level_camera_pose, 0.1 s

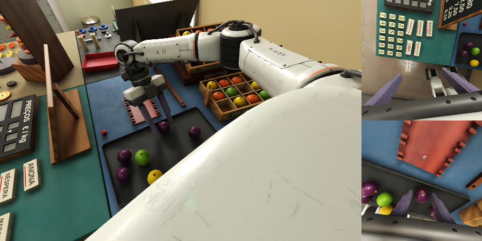R -63 483 354, 34 87 -37, 74 0 68, 58. L -381 237 -23, 0 100 0, 74 0 67, 128. Base. Head -42 52. Camera 516, 0 79 62, 100 0 0
R484621338534587463574500568058 L405559244500600500574500567128 B500500500 E500500

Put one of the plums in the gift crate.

R484621338534587463574500568046 E501500
